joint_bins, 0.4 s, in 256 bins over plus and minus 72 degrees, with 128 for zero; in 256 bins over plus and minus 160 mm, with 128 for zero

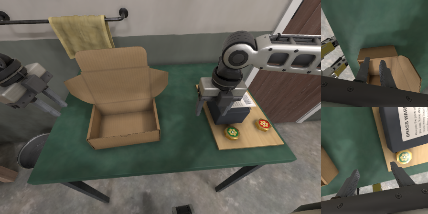R joints 88 57 -96 120 85 -84 70, 378 -212 123, 1 1 -100, -12 -99 -1, 73. L joints 108 62 -116 103 -67 69 -77, 428 251 157, -3 -32 -95, 94 -33 8, 24. Torso joints 397. Base. Head -8 50. Camera 116 -11 486, 64 -9 -76, -14 -99 0

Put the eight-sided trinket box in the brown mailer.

126 157 127 135 126 130 112 169 128 130 127 110 158 136 164 55 128 128 128 128 128 128
